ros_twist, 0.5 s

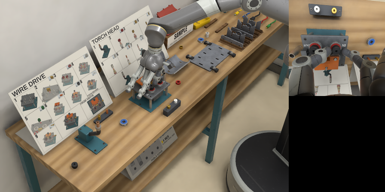R 733 -287 986, 10 4 -99, 93 36 11, 28, tips 0 -27 176, 30 123 159, 0 24 178, -30 124 157. Base. Camera 1447 955 2221, -35 -65 -68, -88 48 0

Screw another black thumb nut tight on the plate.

twist: {linear: {x: -0.001, y: 0.000, z: -0.001}, angular: {x: 0.00, y: 0.00, z: -0.39}}
gripper: {position: 0.019}
thumb: {thumb_x: 0.000, thumb_y: 0.010, thumb_z: 0.000}
index: {index_x: 0.000, index_y: 0.000, index_z: 0.000}
middle: {middle_x: 0.000, middle_y: -0.008, middle_z: 0.000}
ring: {ring_x: 0.000, ring_y: 0.000, ring_z: 0.000}
cmd_vel: {linear: {x: 0.000, y: 0.000}, angular: {z: 0.000}}
